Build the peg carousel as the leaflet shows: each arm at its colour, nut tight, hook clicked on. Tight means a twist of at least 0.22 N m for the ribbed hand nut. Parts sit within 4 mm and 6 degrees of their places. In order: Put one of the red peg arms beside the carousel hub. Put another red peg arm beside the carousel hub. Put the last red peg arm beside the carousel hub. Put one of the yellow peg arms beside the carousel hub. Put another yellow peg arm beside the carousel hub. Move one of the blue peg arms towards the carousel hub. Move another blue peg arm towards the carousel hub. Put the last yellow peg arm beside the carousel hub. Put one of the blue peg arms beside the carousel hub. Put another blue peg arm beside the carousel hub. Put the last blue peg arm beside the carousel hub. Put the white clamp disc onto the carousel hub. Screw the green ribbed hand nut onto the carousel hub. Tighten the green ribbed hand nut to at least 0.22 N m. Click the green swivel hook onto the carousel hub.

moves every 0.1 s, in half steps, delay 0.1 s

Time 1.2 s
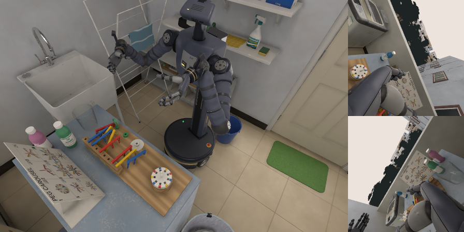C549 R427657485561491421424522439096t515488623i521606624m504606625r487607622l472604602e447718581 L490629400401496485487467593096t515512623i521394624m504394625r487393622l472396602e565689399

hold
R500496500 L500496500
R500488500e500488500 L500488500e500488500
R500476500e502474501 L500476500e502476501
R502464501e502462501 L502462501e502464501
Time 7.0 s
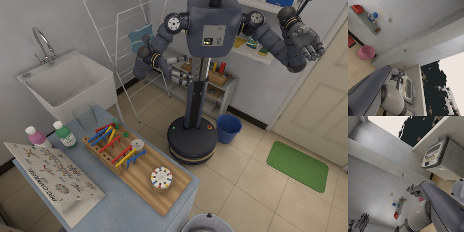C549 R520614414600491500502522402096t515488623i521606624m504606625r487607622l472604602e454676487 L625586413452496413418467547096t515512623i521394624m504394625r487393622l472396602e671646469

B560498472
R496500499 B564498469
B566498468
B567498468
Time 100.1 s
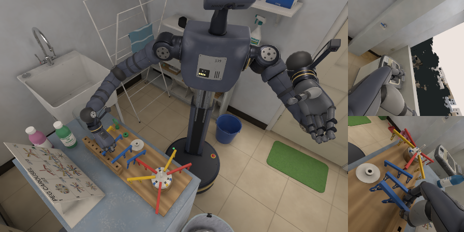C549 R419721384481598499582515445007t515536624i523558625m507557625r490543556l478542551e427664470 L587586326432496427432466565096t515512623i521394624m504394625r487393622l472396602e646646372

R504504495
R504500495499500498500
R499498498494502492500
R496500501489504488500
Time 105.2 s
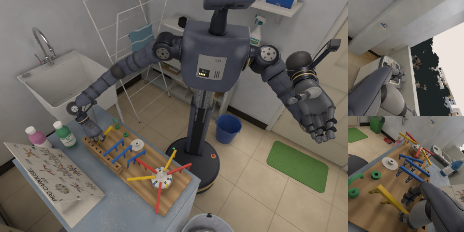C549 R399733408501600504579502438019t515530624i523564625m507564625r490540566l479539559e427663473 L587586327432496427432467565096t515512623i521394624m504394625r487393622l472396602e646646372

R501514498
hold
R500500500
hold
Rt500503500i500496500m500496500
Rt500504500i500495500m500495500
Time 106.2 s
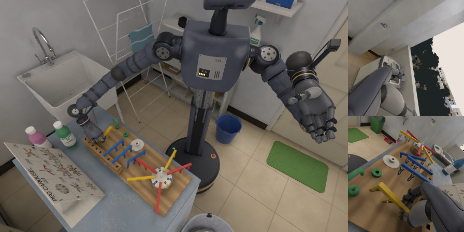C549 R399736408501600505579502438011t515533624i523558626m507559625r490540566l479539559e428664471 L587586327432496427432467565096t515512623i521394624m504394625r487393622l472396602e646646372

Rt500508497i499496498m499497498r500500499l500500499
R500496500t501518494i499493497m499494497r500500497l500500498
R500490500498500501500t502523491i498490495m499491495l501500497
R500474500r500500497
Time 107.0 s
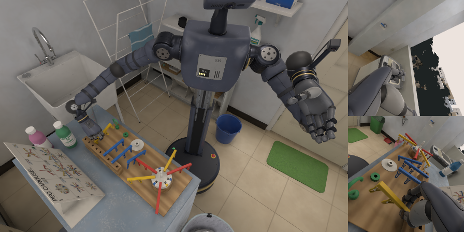C549 R399727408500600504579502438007t515535624i524557626m505557625r491540561l479540555e426659475 L587586326432496427432467565096t515512623i521394624m504394625r487393622l472396602e646646372

R539428474493518509500
R556448466490524514500
R564466460488530513500r499501498l500501499
R567476457484532512500
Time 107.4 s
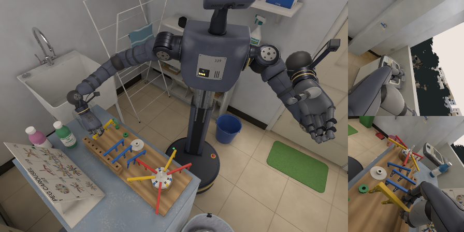C549 R405712403494600500571504430007t515535624i524557626m505557625r491540558l479540553e426655485 L587586326432496427432467565096t515512623i521394624m504394625r487393622l472396602e646646372

R565480454483532510500
R565482454481532507500i497488495r500501499l500501499
R567484455480532503500
R569486455481532501500
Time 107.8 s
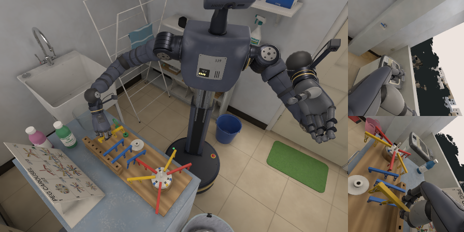C549 R421706391485598489549498413007t515535624i523557626m505557625r490541557l478541552e434663492 L587586326432496427432467565096t515512623i521394624m504394625r487393622l472396602e646646372

R570486453482532497500r500502499
R570488451483532493500
R571488450484532491500e554568472
R571490450488534490500e564576460
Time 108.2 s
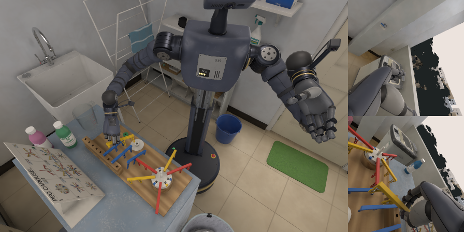C549 R436704381484597481527486405007t515535624i523557626m505557625r490543556l478542551e444674489 L587586327432496427432467565096t515512623i521394624m504394625r487393622l472396602e646646372

R569492449491534487500e569574447
R569492449494534486500
R569494449498534487500
R569494449502534486500
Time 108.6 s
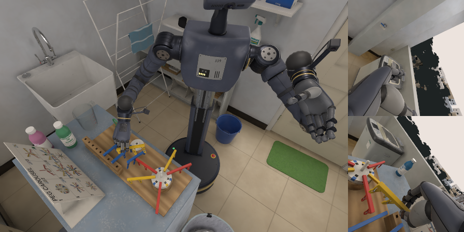C549 R451702370488597479500479402007t515535624i523557626m505557625r490543556l478542551e459689476 L587586327432496427432467565096t515512623i521394624m504394625r487393622l472396602e646646372

R567496448504534487500
R566496450506534487500
R566498450510534488500e563520412
R564500450512532489500e534506412
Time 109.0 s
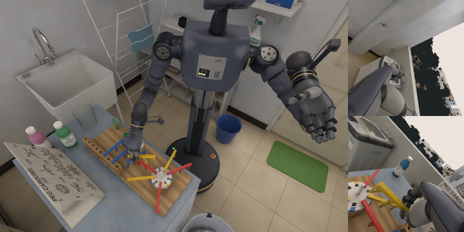C549 R464701360493598484477482404007t515535624i523557626m505557625r490543556l478542551e471696462 L587586326432496427432466565096t515512623i521394624m504394625r487393622l472396602e646646372

R562500451513532491500e513496410
R559502453515532492500e508488409
R559504453517532492500e509480405
R562508451519532493500e513474404
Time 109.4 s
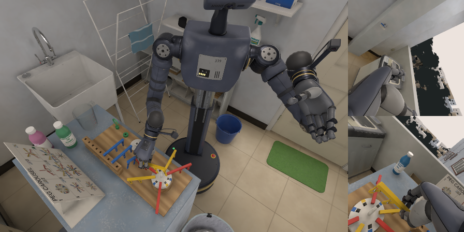C549 R479702349498600496451495413007t515535624i523557626m505557625r490543556l478542551e477694438 L587586327432496427432467565096t515512623i521394624m504394625r487393622l472396602e646646372

R561510453519532493500e519470406
R559512453518532495500e539470414
R557520454520530497500
R556538458520526497500
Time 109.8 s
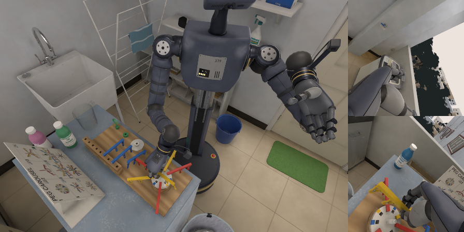C549 R491704340502600508433508426007t515535624i523557626m505557625r490543556l478542551e481689423 L587587326432496427432466565096t515512623i521394624m504394625r487393622l472396602e646646372

R550554464516522496500e535472450
R529562479509514498500e494480471
R506560493e481496494
R496540501e488504505
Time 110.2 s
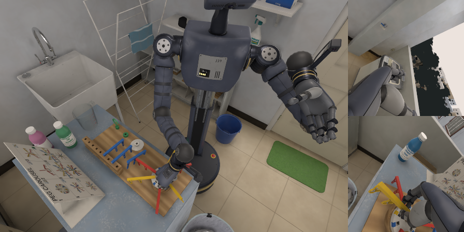C549 R501714333506598519422517439007t515535624i523557626m505557625r490543556l478542551e489684412 L588587326432496427432466565096t515512623i521394624m504394625r487393622l472396602e646646372

hold
hold
hold
hold
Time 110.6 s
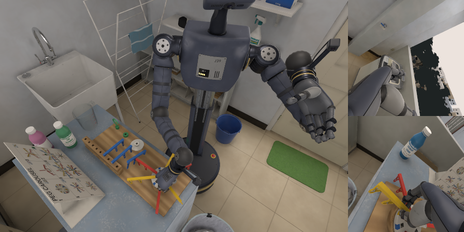C549 R501719333506598519422517439007t515535624i523557626m505557625r490543556l478542551e487684413 L587586327432496427432467565096t515512623i521394624m504394625r487393622l472396602e646646372

R500500500
R499504502
R499512502497502497500
R499514502
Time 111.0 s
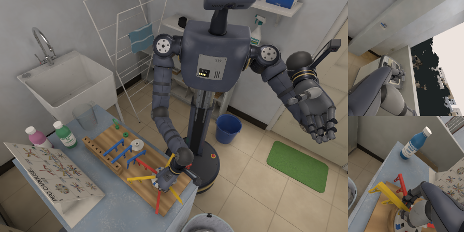C549 R501719333506598519422517439007t515535624i523557626m505557625r490543556l478542551e487684413 L587586326432496427432466565096t515512623i521394624m504394625r487393622l472396602e646646372

R500510500
R499506498
R495502496
R494500500497500503500
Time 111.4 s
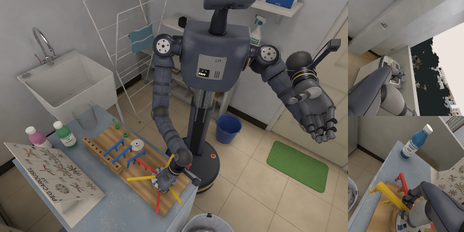C549 R501722333508598518422517440007t515535624i523557626m505557625r490543556l478542551e487685414 L587586327432496427432466565096t515512623i521394624m504394625r487393622l472396602e646646372

R496498505493502510500
R505502505493504519500t502520492i498487494
R512506501500504529500
R516510496510502532500e517476463
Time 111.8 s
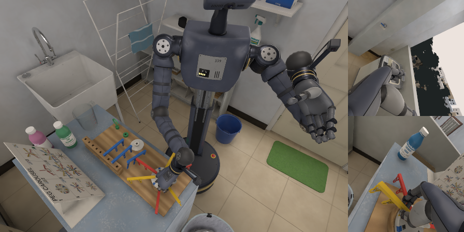C549 R500722333501599514420509440007t515535624i523557625m505557625r490543556l478542551e488686415 L587586327432496427432467565096t515512623i521394624m504394625r487393622l472396602e646646372

R515514492517502528500e513462448
R509514492517502520500e511466455
R505510497510500509500e505482476
R501506502e498494493
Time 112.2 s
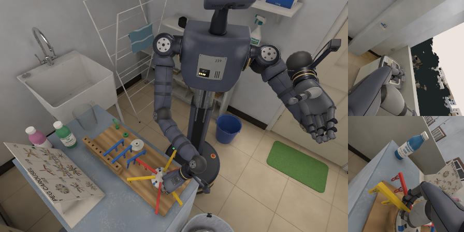C549 R502725332481595524419498442007t514535624i523556625m505557625r490543556l478542551e491679406 L587587326432496427432466565096t515512623i521394624m504394625r487393622l472396602e646646372

hold
hold
hold
hold
